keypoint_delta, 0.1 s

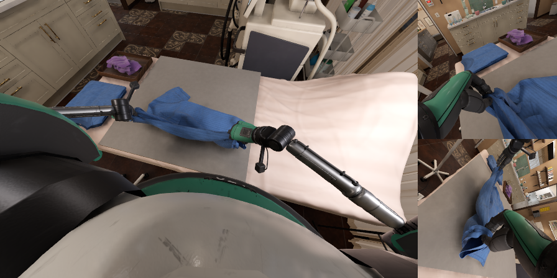R 124 536 283, 10 93 35, -92 -5 38, 2, tips 17 43 122, 21 59 126, 4 59 125, -12 55 122, -28 56 109. L -360 536 421, 10 93 35, 92 5 -39, 2, tips 13 -40 123, 21 -56 125, 4 -58 125, -13 -52 122, -28 -53 109. Base. Head 15 62. Camera 1463, 0 89 46, 100 0 0

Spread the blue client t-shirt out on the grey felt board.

R496516484493503495502503492t499508497i500492498m499498499r500501500l500500500 L496515485493503495502503492t503488496i499508497m500503499r500500500l500500500 B500500500 E500500
